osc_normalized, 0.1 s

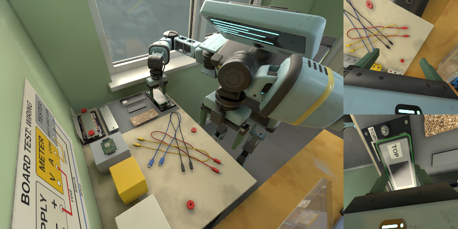R 328 -419 40, 0 -1 -100, 99 -16 0, 72. L 469 73 233, 0 0 -100, 0 100 0, 110. Base. Camera 781 206 606, -48 -54 -69, -74 67 0

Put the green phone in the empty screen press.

[-0.015, -0.003, -0.011, -0.018, -0.027, 0.001, -0.20, 0.000, 0.000, 0.000, 0.000, 0.000, 0.000, -1.00, 0.000, 0.000, 0.000]
